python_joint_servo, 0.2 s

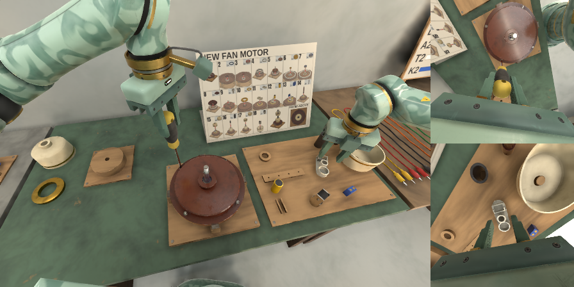R joints 93 55 -95 97 -124 97 31, 508 -311 64, 1 0 -100, -30 -95 0, 39. L joints 95 34 -66 114 153 -143 -153, 423 132 232, -2 -2 -100, -94 33 1, 31. Torso joints 290. Base. Head 6 50. Camera 162 7 496, 64 6 -77, 10 -100 0
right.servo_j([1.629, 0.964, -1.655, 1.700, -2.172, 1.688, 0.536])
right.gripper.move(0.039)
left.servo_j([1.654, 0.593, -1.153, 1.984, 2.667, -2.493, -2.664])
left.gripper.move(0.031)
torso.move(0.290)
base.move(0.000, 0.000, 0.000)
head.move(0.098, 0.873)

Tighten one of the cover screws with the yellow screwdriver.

right.servo_j([1.630, 0.965, -1.655, 1.701, -2.172, 1.689, 0.536])
left.servo_j([1.664, 0.593, -1.155, 1.983, 2.677, -2.491, -2.664])
left.gripper.move(0.022)
head.move(0.100, 0.874)
